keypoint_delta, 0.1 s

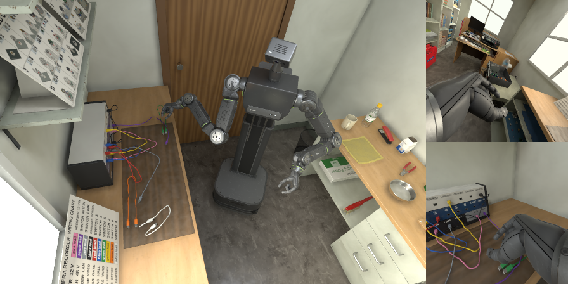R -221 1089 1122, -43 73 -53, -78 -1 62, 11, tips 13 23 104, 13 56 105, 5 37 62, -8 34 55, -18 33 50. L 438 1080 630, -86 37 -34, -41 -11 91, 13, tips 13 -21 104, 13 -57 105, 5 -36 63, -8 -34 55, -18 -33 50. Base. Camera 1282, 6 76 65, 100 -8 0

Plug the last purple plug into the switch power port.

R488521509529499486516499482t500500500i500500500m500500500l500500500 L500500500498499504502500496i500500500m500499499r500500500l500500499 B500500500
